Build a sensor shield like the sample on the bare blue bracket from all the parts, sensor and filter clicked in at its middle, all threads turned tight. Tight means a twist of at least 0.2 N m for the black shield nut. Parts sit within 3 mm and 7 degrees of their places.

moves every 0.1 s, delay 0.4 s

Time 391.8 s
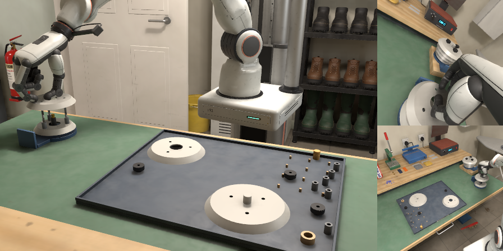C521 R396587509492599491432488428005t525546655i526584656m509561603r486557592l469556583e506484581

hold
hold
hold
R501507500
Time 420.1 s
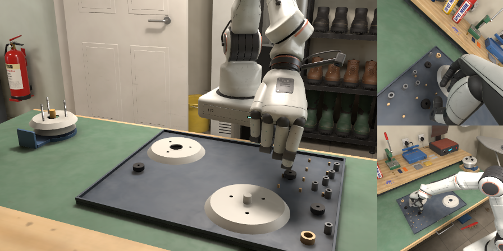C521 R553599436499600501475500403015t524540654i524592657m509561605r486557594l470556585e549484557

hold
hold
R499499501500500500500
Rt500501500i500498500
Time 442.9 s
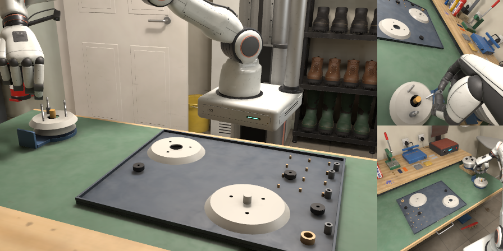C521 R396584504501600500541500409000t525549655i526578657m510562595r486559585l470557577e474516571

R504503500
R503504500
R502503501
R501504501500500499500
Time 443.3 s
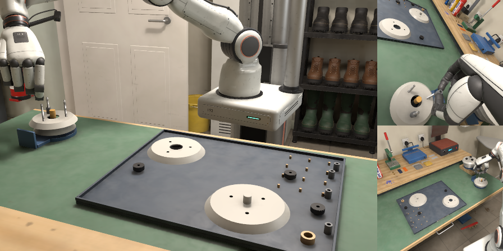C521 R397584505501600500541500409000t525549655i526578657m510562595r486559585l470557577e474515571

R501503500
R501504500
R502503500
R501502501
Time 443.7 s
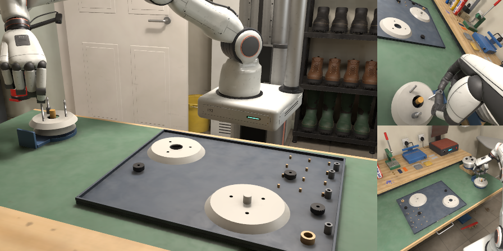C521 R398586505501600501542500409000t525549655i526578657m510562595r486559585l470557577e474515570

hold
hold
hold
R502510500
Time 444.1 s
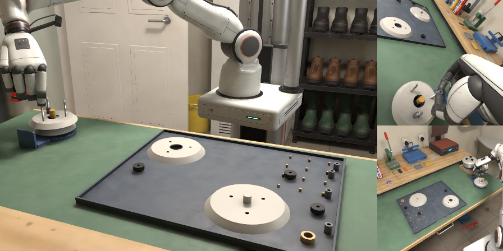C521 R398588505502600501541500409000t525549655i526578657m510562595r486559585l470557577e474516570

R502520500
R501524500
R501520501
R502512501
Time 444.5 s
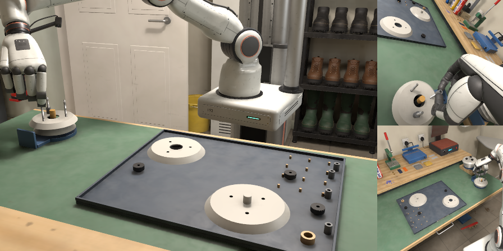C521 R397589505502600501541500409000t525549655i526578657m510562595r486559585l470557577e474516570

hold
hold
hold
hold
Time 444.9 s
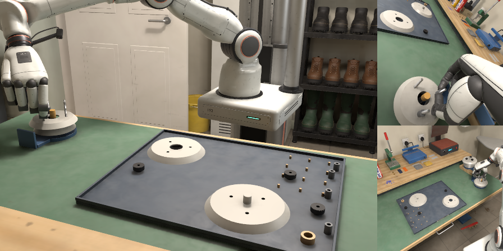C521 R398599505502600501542500409000t525549655i526578657m510562595r486559585l470557577e473518570

hold
Ri500498499m500500501
Rt500501500i500499500m500500501
R501498500t500499500i500501500m500500499
Rt500498500i500501500m500500499
Rt500497500i500502500
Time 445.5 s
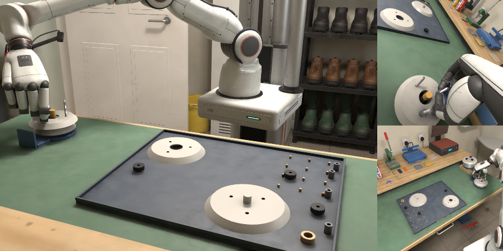C521 R398599505502600501541500409000t525549655i526578657m510562595r486559585l470557577e473517570

Rt500497500i499503500
Rt500494499i499509499m500500503r500499502l500499502
Rt500492500i499512499r500498504
Rt500495500i499509499r500498505l500500504
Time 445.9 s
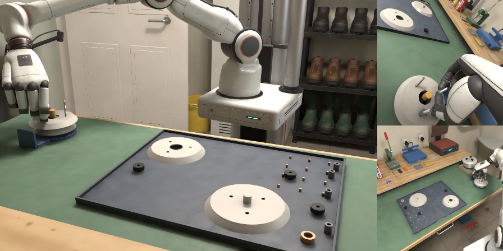C521 R398599505502600501541500409003t524547655i526580657m510562595r486559585l470557577e473517570

Rt500499500m499500507l500500504
Rm499500507r500500503l501500502
Rr500500503l501500502
Rl501500502
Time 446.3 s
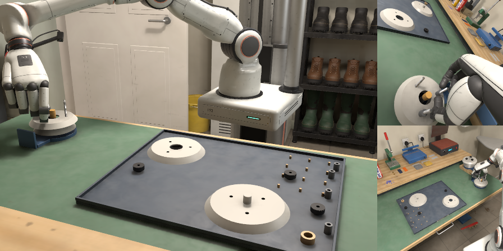C521 R398599505502600501541500409016t524539655i525592656m510562598r486557589l469556580e473517570

Rm500500501
R501495501l500499501
R501484501
R502470500
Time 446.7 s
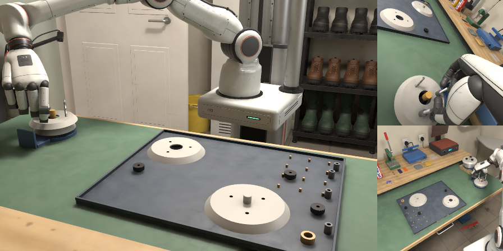C521 R398599505502600501541500409015t524540654i524593656m509561604r486557593l470556583e473517570

R502457499
R508455496500501500500
R523469486500504500500
R537487476500505500500
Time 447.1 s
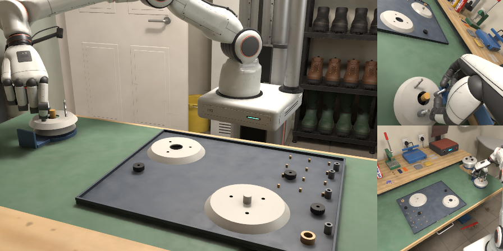C521 R398592505502600501541500409015t524540654i524593656m509561605r486557593l470555584e474516570

R543498471500506500500
R545503470500507500500
R546506471500507501500
R546506470499507501500
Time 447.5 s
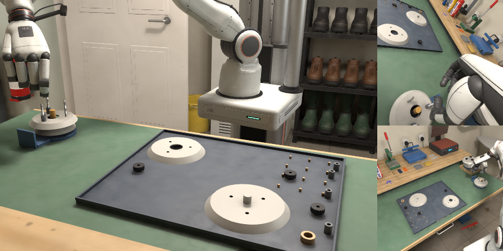C521 R406580499502600501537500407015t524540654i524593656m509561605r486557593l470555584e482506570

R546506470499507500500
R545506471499507500500
R545506471499507500500
R545505470499507501500
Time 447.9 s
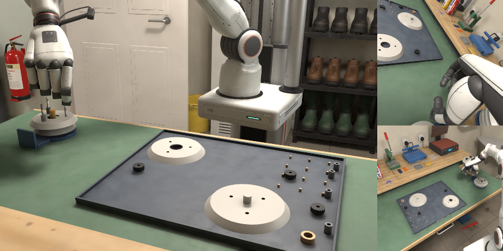C521 R425582486501600501527501404015t524540654i524593656m509561605r486557593l470555584e496494569

R544505470499507501500
R545506470499507500500
R544506471499507500500
R545506471499507500500
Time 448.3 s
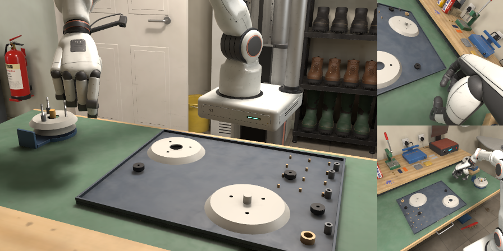C521 R444585472501600501516501401015t524540654i524593656m509561605r486557593l470555584e508487567

R545505471499506501500
R544506471499506501500
R545506470499507500500
R544506470499507500500
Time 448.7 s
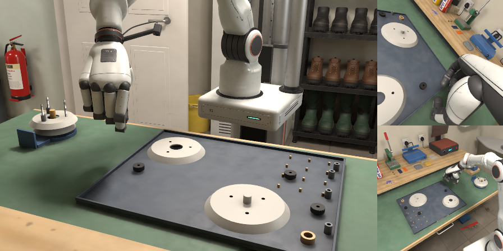C521 R464588459501600501505501400015t524540654i524593656m509561605r486557593l470555584e517484565

R545506470499507500500
R545506470499507501500
R545506470498507501500
R544506471498507500500
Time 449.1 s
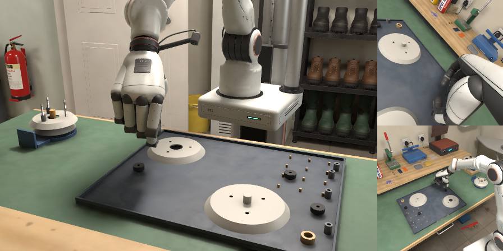C521 R483591446501600502495502400015t524540654i524593656m509561605r486557593l470555584e524484562

R545506470499507500500
R544506470499506500500
R544506471499506500500
R544506471499507501500
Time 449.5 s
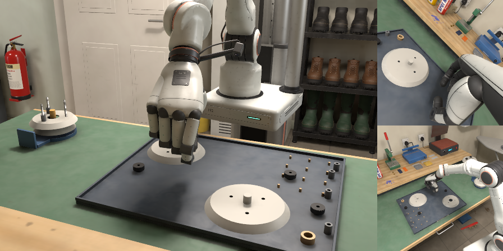C521 R502595433501600501484501401015t524540654i524593656m509561605r486557593l470555584e530486556

R545506470499507501500
R544506471499507500500
R544505471499507500500
R543505471499507500500
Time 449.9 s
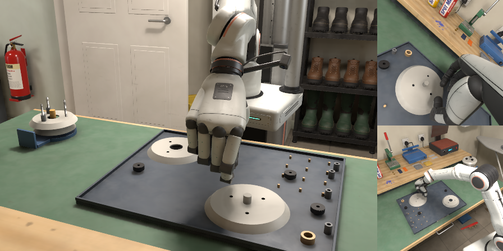C521 R522598420500600501474501403015t524540654i524593656m509561605r486557593l470555584e537491546

R543506471499507500500
R539506474499507500500
R530504481499505501500
R521501487499503500500
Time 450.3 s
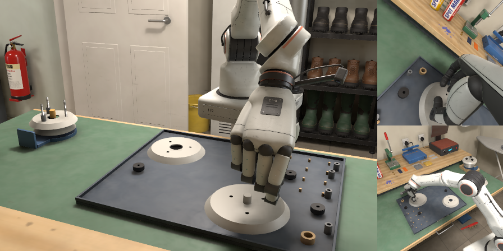C521 R541600407500600501464501407015t524540654i524593656m509561605r486557593l470555584e545499536

R510500494
R502499499499500500500
hold
hold
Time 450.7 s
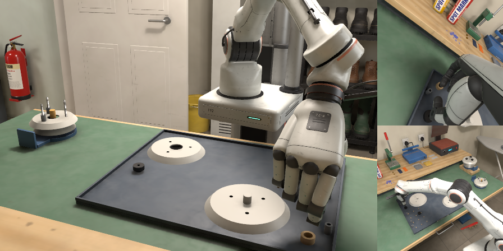C521 R555603397500600501456501410015t524540654i524593656m509561605r486557593l470555584e553509528

hold
hold
R498499502
hold
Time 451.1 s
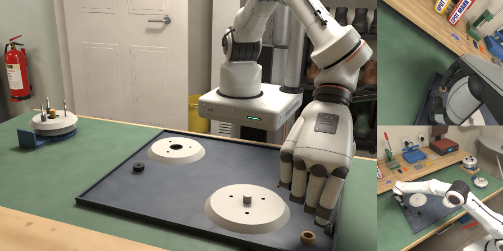C521 R555603397500600501456500410015t524540654i524593656m509561605r486557593l470555584e553510527

hold
R499498501
hold
Rt500501500i500499500
R502504501t500505500i500495500
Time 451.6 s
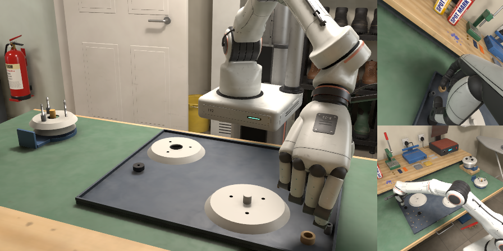C521 R555603397500600500456500410015t524540654i524593656m509561605r486557593l470555584e553509528

R504512500
R504516499i501495500
R502516500t500502500i501495500
R501509501i501495500
Rt500502500i500495500
R500499501t500503500i500495500
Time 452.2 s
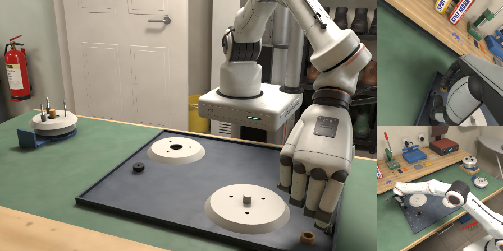C521 R556607396500600501456501410009t524545654i525589657m509561605r486557593l470555584e553512526

Rt500504500i500495500
Rt500504500i501495500
Rt500504500i501494500
Rt500500499i500498498
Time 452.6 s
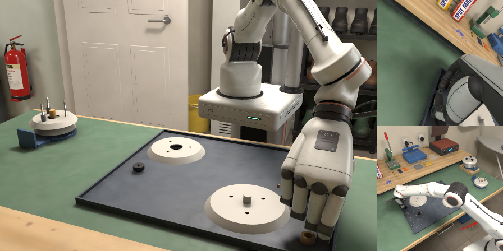C521 R556610396500600501456500410004t524547655i526584657m509561605r486557593l470555584e553512525

Rt500502498i500497497m500500496r500501497l501501497
Rt501503498m500500495r500500496l501501496
R499490502t501505499i501496499r500500496
R498477502500501500500m500500495r500500496l501501496
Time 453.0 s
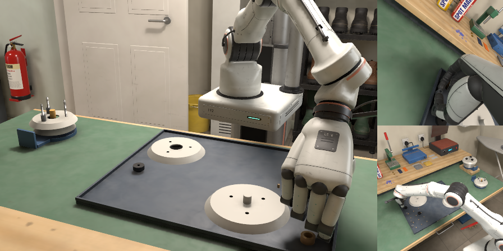C521 R556610396500600500456500410000t524549655i526580658m509561605r486557593l470555584e553512525

R489471510500505500500m500500496r500500496
R477474521500509500500m500500496r500501496l500501497
R466482529500512500500m500500496r500501496l500501497
R460489533500514500500
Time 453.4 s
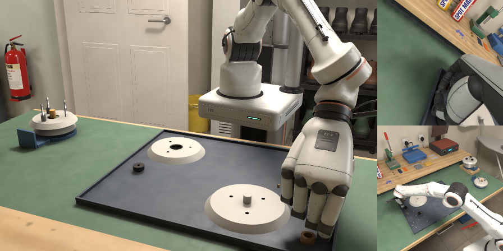C521 R556608396500600500456500410000t524550654i526579657m509561600r486557589l470556581e553511527

R458494536501515500500m500501497r499501497l500501497
R458495536501516500500
R459495535501516501500m500502498r499502498
R458495536502516501500
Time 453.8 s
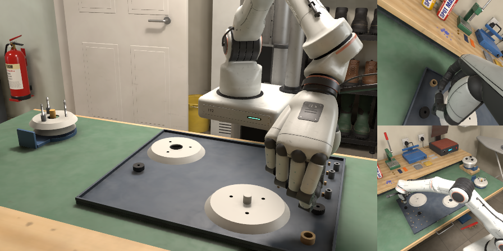C521 R545599405500600499443500418000t524550655i526579657m509562594r487557584l470558576e550500535

R458495536502515501500
R458495535501515501500
R458495536501516500500
R459495535502516500500
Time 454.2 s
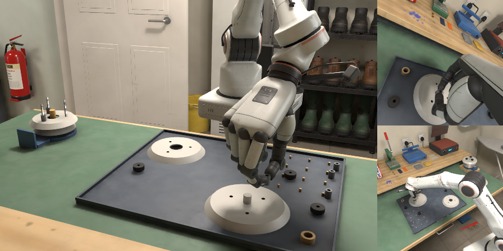C521 R528597420500600499426500433000t524550655i526579657m509563592r486559582l469559574e545492544

R458495536502516501500
R459495535501515501500
R458494536501516501500
R458495536501516501500
